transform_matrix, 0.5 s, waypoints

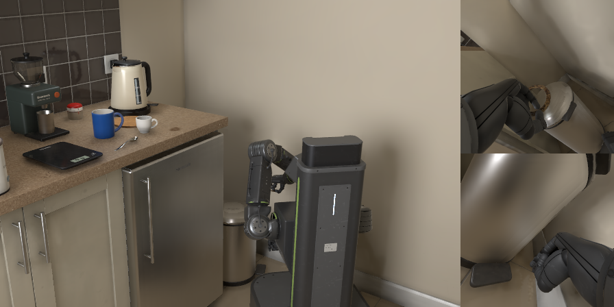R 564 23 155, 30 17 -94, 81 47 35, 0, tips 18 37 67, 15 40 105, 5 36 63, -8 34 56, -19 32 50. L 494 38 510, 22 22 -95, -68 -67 -31, 0, tips 15 -29 91, 16 -45 91, 5 -38 54, -8 -35 48, -18 -35 44. Camera -1706 630 1512, 93 -16 -34, -17 -99 1
right matrix: -0.498 0.814 0.300 0.564 0.867 0.467 0.171 0.023 -0.001 0.345 -0.939 0.155; gripper: 0.000; thumb: 0.018 0.037 0.067; index: 0.015 0.040 0.105; middle: 0.005 0.036 0.063; ring: -0.008 0.034 0.056; little: -0.019 0.032 0.050
left matrix: 0.704 -0.676 0.217 0.494 -0.710 -0.670 0.215 0.038 0.000 -0.306 -0.952 0.510; gripper: 0.000; thumb: 0.015 -0.029 0.091; index: 0.016 -0.045 0.091; middle: 0.005 -0.038 0.054; ring: -0.008 -0.035 0.048; little: -0.018 -0.035 0.044

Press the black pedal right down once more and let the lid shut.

right matrix: -0.498 0.814 0.300 0.565 0.867 0.468 0.171 0.049 -0.001 0.345 -0.939 0.101; thumb: 0.018 0.037 0.068; index: 0.015 0.039 0.105; ring: -0.008 0.033 0.057; little: -0.018 0.032 0.050
left thumb: 0.016 -0.034 0.088; index: 0.017 -0.040 0.089; middle: 0.005 -0.037 0.054; ring: -0.008 -0.035 0.049; little: -0.018 -0.035 0.043
